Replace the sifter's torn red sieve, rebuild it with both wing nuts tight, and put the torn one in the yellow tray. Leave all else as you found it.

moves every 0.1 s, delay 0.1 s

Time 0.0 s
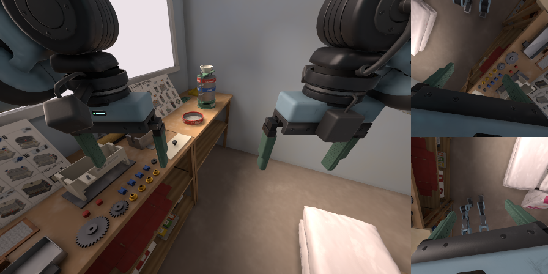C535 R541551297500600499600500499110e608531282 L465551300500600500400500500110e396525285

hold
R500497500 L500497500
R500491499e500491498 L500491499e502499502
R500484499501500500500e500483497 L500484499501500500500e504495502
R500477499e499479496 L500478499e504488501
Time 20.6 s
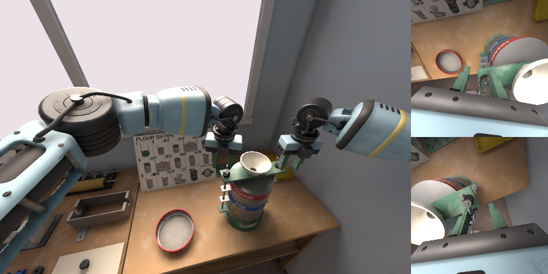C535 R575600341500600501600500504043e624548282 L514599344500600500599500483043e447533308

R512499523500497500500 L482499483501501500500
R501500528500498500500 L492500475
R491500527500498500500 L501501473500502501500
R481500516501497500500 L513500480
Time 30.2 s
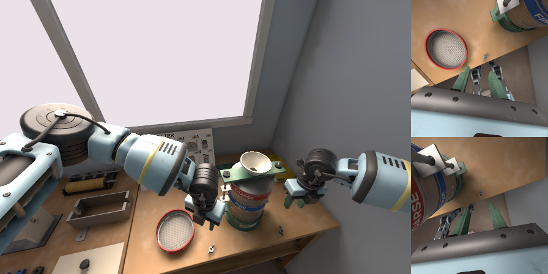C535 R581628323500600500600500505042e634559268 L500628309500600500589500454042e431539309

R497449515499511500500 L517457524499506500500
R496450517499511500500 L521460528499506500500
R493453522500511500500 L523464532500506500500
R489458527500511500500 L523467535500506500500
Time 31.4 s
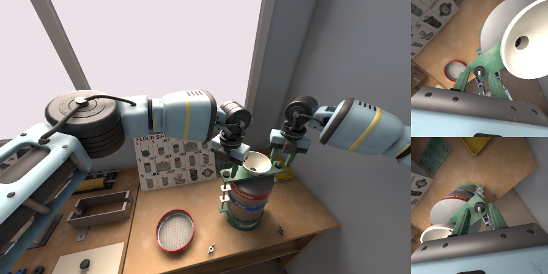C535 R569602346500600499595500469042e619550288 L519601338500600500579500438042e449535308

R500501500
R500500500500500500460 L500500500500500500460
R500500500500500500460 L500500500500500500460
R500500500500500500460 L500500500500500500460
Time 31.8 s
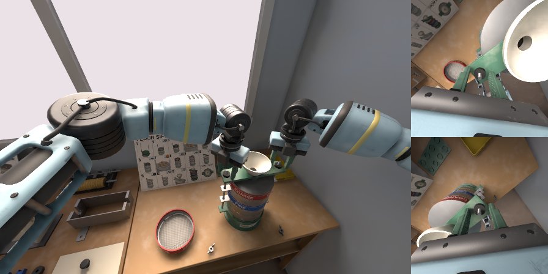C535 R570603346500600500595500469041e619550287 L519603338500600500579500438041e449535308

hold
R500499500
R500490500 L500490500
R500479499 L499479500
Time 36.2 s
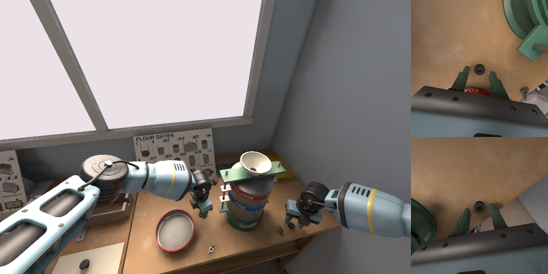C535 R596669324500600500595500469042e630574268 L495667339502600501552500414052e438573307

R500475499 L501448506503504491500
R500484500 L502448504503505491500
R500493500 L503447503503505491500
L503447501503505491500
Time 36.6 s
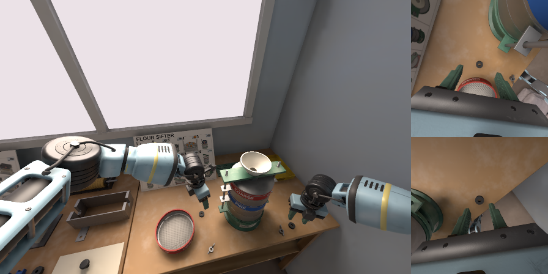C535 R596660324500600500595500469042e633570266 L496645341515599506546498411073e426560309

L505447498503505490500e476472496
L507447496504505490500
L510448494504505490500
L514449493503505490500
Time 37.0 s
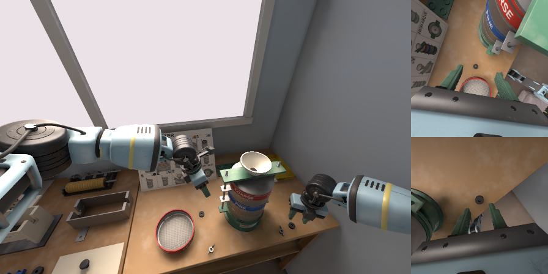C535 R596660324500600500595500469042e633570266 L499622340530595510539497408073e416548308

L520452492503505490500
R500500500 L528455492504506489500
L538464495504506489500
L546474500504506489500e522497506
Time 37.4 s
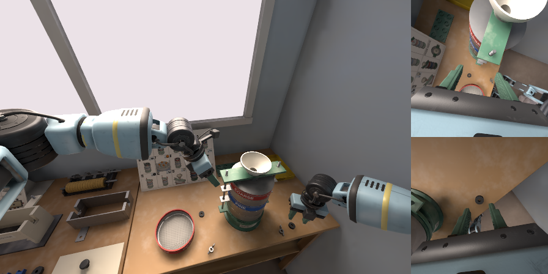C535 R596660324500600500595500469042e633570266 L509602337545588512531497405073e412541306

L551488506504505489500
L551498509504505489500
L542508509503505491500
L531514509503503493500
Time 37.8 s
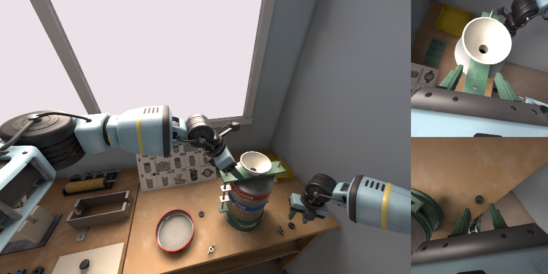C535 R596660324500600500595500469042e633570266 L530597339559580512522498403073e423543309

L521516506502501496500
L513514503
L506508501
hold
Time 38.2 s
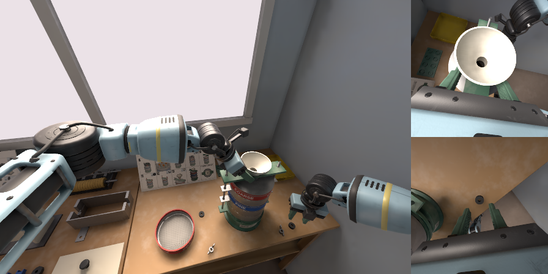C535 R596660324500600500595500469042e633570266 L538603341563577513520499402073e431550310

hold
hold
L500500500500500500460
L500500500500500500460
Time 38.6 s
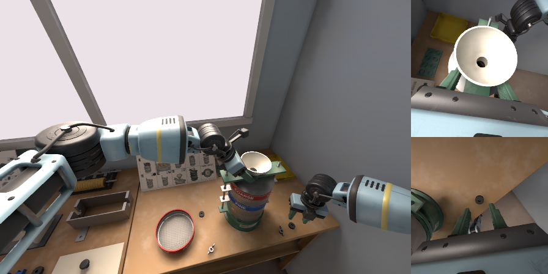C535 R596660324500600500595500469042e633570266 L538604342563577513521500402071e431550310

L500500500500500500460
L500500501500500500460
L500500501500500500490
L500493501500500500490
L500483501500500500490
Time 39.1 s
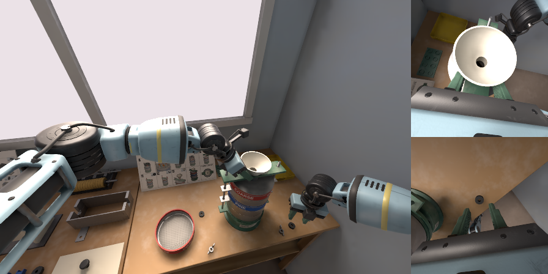C535 R596660324500600500595500469042e633570266 L538604342563577513520500402054e431550310

L500472501
L500469501
L493472509500499499500
L484476521500498499500
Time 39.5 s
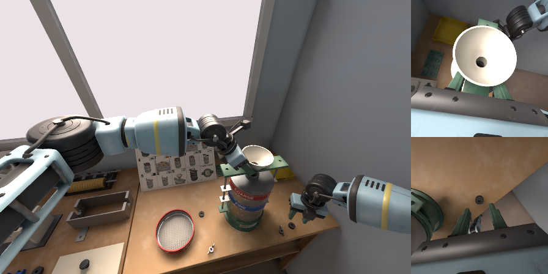C535 R596660324500600500595500469042e633570266 L538595342562577513521499402054e431546310

L475488533500496499500
L470501540501496499500
L468517542501495499500
L471528538500495499500
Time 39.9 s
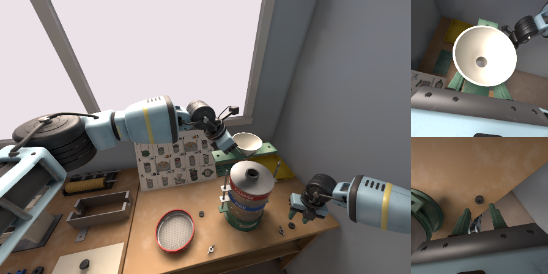C535 R596660324500600500595500469042e633570266 L530589352562577515524499403054e426546310

L475538532500495499500
L478544526500496500500e497524498
L481549519501496500500e499525498
L485551513501496499500e500527497
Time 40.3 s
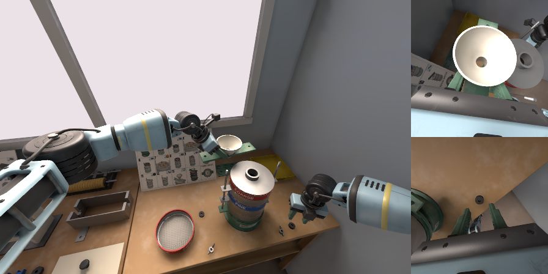C535 R596660324500600500595500469042e633570266 L517605368561577519531499405054e424556309

L488555507500496499500
L490556503500496500500
L492556499500496500500
L493555496501496500500
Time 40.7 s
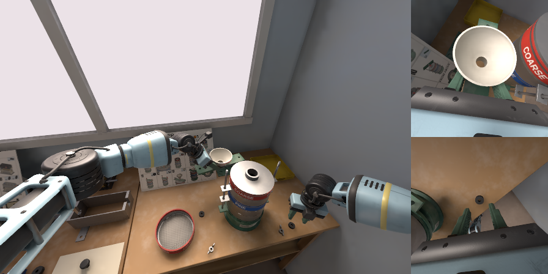C535 R596660324500600500595500469042e633570266 L511629373560577523537499407054e425569308

L494555492501496499500
L495554489500496499500
L495552488500497500500
L497546488500498500500
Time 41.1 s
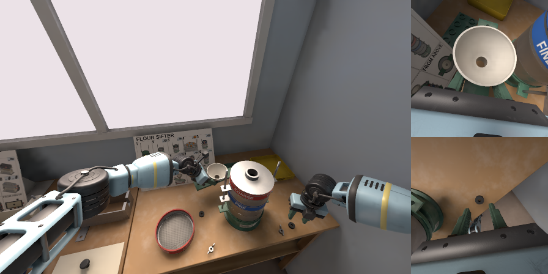C535 R596660324500600500595500469042e633570266 L508653370558577527542500409054e427582304

L498536491500498500500
L499525495
L500517499
L500515500500500499523
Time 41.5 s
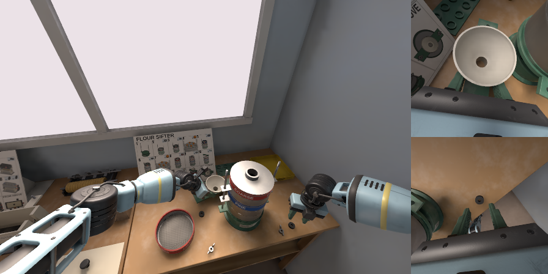C535 R596660324500600500595500469042e633570266 L508669366557577528545500411054e431591300

L500511500
L500506499
L499502500
hold
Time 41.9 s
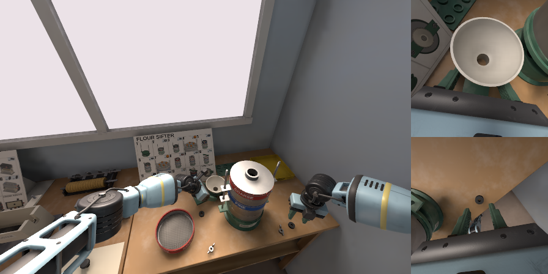C535 R596660324500600500595500469042e633570266 L508674366558576528545499411077e434595298

L495496498
L489488495500500500494
L484477492
L481470487
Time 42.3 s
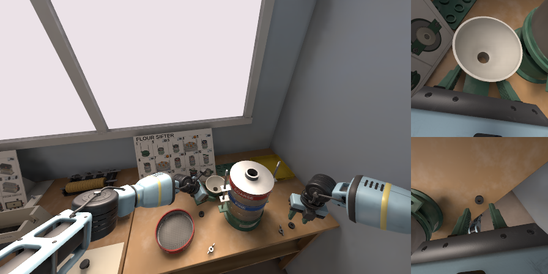C535 R596660324500600500595500469042e633570266 L506673365558576529545500411077e429592299

L483464481499501501500
L487458476499502502500e464460507
L493454474499503502500
L498453474
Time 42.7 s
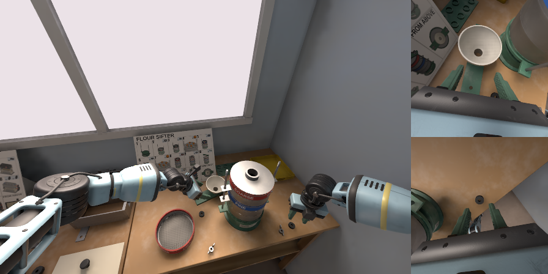C535 R596660324500600500595500469042e633570266 L499656358557577528544500410070e412579302

L503452476499503502500
L507451478499503502500
L512451480499504502500e496469504
L516452482499504503500
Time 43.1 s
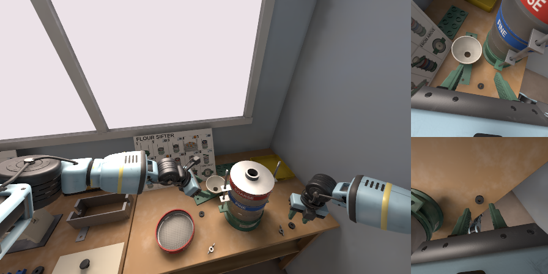C535 R596660324500600500595500469042e633570266 L499636348557578526541500409070e404566302

L522453485499504503500
L528455488498505503500
L532460492498505503500
L537463495499505503500
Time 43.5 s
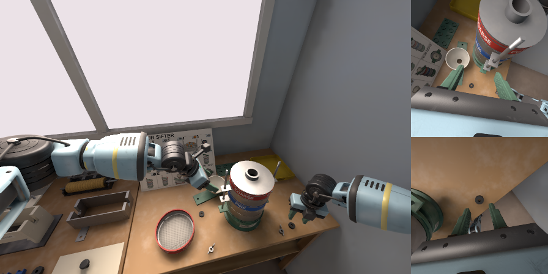C535 R596660324500600500595500469042e633570266 L508616341555581521535501406070e408554305

L542469498499505503500
L546474501499505503500e547484509
L549483504499505503500
L551490507499506503500
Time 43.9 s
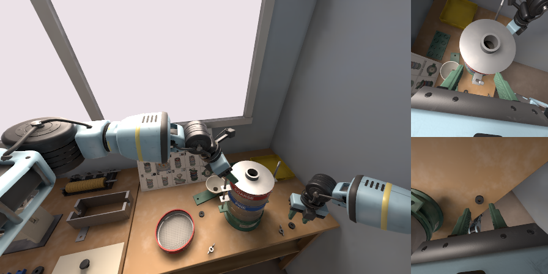C535 R596660324500600500595500469042e633570266 L526602340552584515528500404070e424546309

L543503506499505503500
L530513505499504502500
L515518504500502501500
L505519502
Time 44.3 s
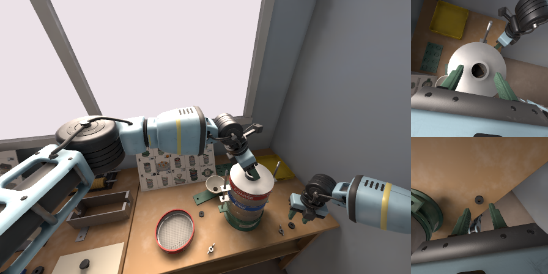C535 R596660324500600500595500469042e633570266 L543603343550586510521499402070e444548310

L501513501
L500507500500500500500
hold
hold
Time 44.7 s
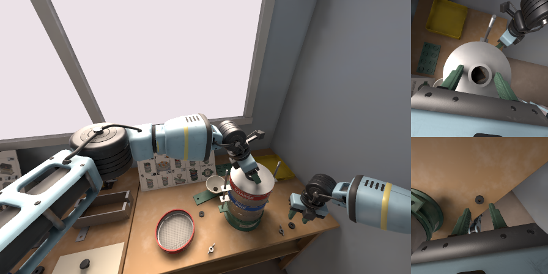C535 R596660324500600500595500469042e633570266 L545608343549586510520500402070e447551310

R499498499500501500488 L499500500500500500460
R494489496500504500500 L499500500500500500460
R488478492500508500500 L500499500500500500460
R482466488500513500500 L500499500500500500460
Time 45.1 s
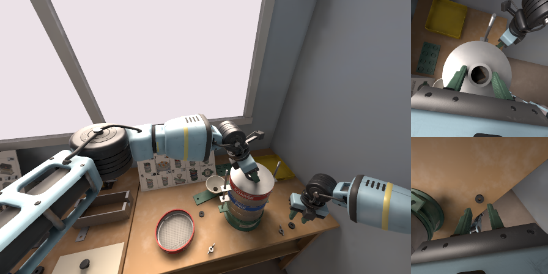C535 R595658323500600500594500466030e634569266 L545608343549586510520500402050e447551310

R478457486500517500500 L500499500500500500490
R476452486500518500500 L500499500500500500490
R476452487499518500500 L500498500500500500490
R476452490499518501500e500485505 L500490500
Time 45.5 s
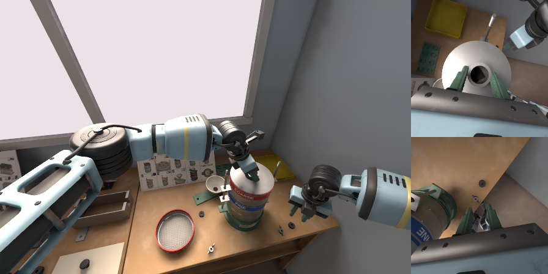C535 R586641318500600501584500446030e636564263 L545608343549587510520500402050e447551310

R474452492499518501500e497484509 L499481502
R473452496499517500500 L497480512
R471453502500517500500 L493482524
R466460509499517500500 L485491535
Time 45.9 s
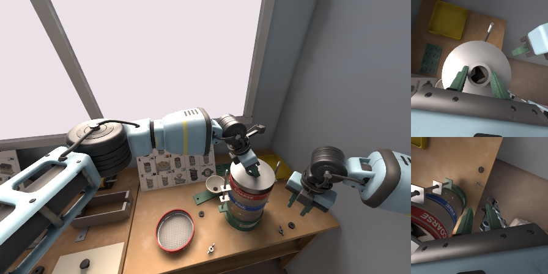C535 R577623315500600500569500428030e635558266 L545603344549587510520500402050e447548310

R462468515499516500500 L477495541
R457482518500515500500 L468497540
R457497516500514500500 L461497535
R469513510500511500500 L456496529
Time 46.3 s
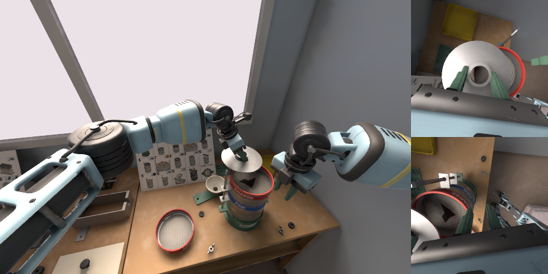C535 R560607320500600500548500412030e625555280 L535599361549587509520499402050e446550310

R485524504500507501500e489508510 L453495524
R496526501 L451496519
R500521500 L451497517
R500512500 L453499516
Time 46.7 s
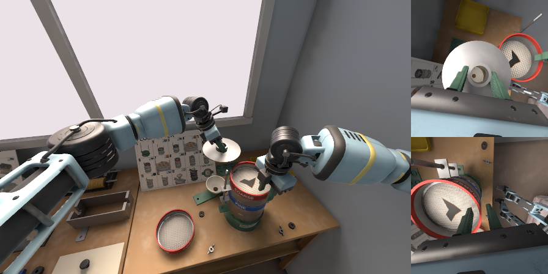C535 R551613323500600499537499407030e619558287 L518598371549587510520500402050e436551310

L455502514
L466503511
L478502507
L490501503
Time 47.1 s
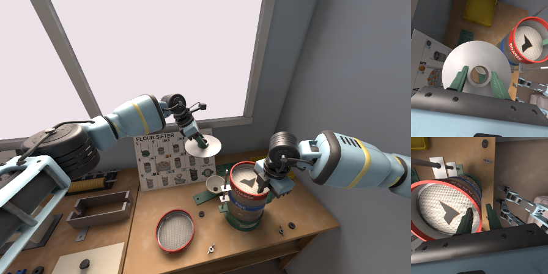C535 R551617323500600500537500407030e619559286 L497598378549587510520500402050e426552310

hold
hold
R500500500500500500470
hold
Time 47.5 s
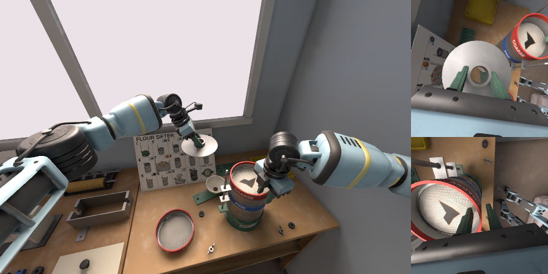C535 R551617323500600500537500407030e619559286 L494599379549587510520500402050e424552309

hold
hold
R500498500
R500490499
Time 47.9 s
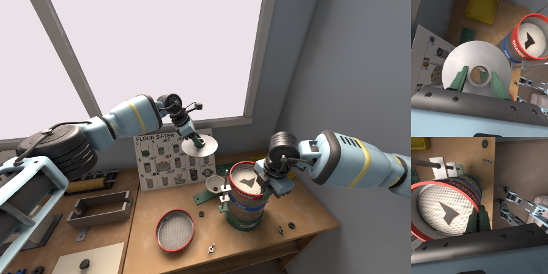C535 R551617323500600500537500407003e619559286 L494599379549587510520500402050e424552309

R500480497
R504471487
R509467476
R518466468
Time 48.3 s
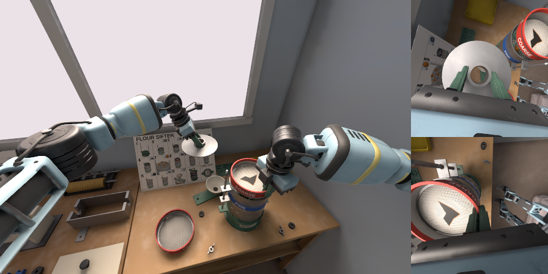C535 R552610321500600500537500407003e621556285 L494599378549587510520500402050e424552309

R525468465
R534472469
R541476475
R548483484
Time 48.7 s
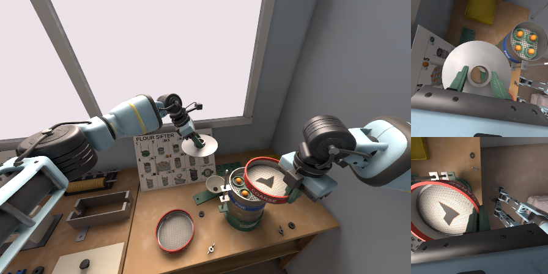C535 R562596308500600500537500407003e631551274 L494599379549587510520500402050e424552309

R553491493
R554502503500501499500
R551511512
R546520519
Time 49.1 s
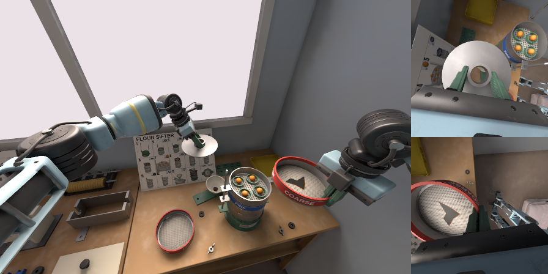C535 R583593304500600500537500407003e641550255 L494599379549587510520500402050e424552310

R541527523
R535533525501500500500
R530537527e499505503
R523541527e497506509
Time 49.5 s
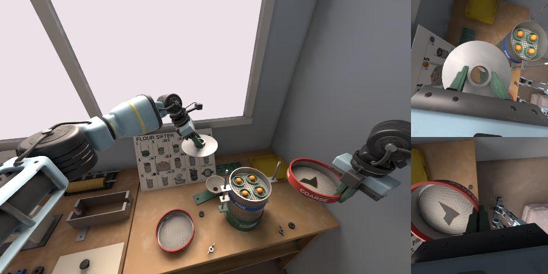C535 R601604313500600499537499407003e643553249 L494599378549587510520500402050e424552309

R518544527e495509514
R513547526
R509549525
R504550523
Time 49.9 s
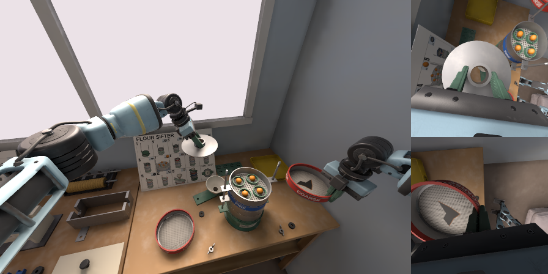C535 R609620322500600499537499407003e641557255 L494599379549587510520500402050e424552309

R500550521
R497552518
R494552516
R491552514
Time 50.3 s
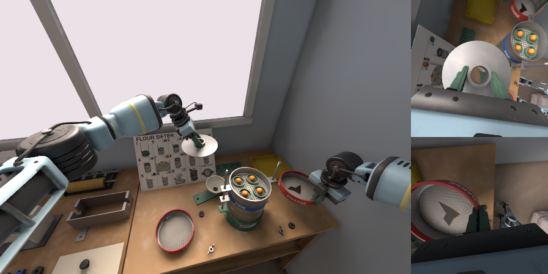C535 R611644332500600499537499407003e636565264 L494599378549587510520500402050e424552309

R489549511e482520520
R490539506
R493527504
R497519501
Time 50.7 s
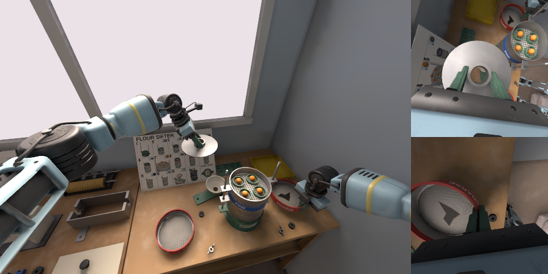C535 R608664336500600499537499407003e629573272 L494599378549587510520500402050e424552309

R498515500501500500527
R499508500
hold
R500500500
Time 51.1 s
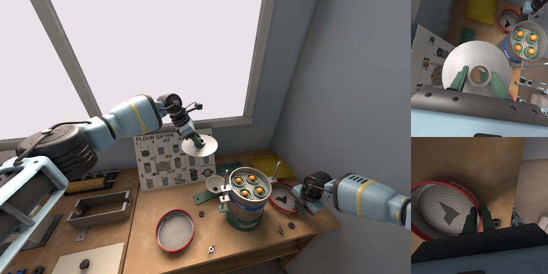C535 R607671337500600500537500407020e626577273 L494599378549587510520500402050e424552309

R500499500
R500489500
R499479499
R495476494500498500500
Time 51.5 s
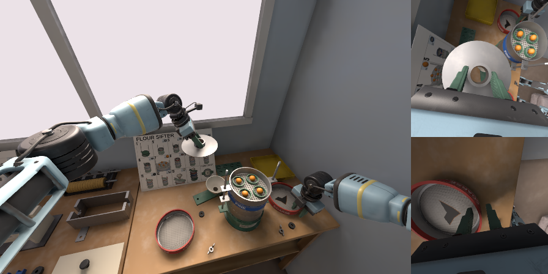C535 R607669337500600500537500407030e627576273 L494599378549587510520500402050e424552309

R487480487500497500500
R476483477500495500500
R467488468499493500500
R462491463499491500500
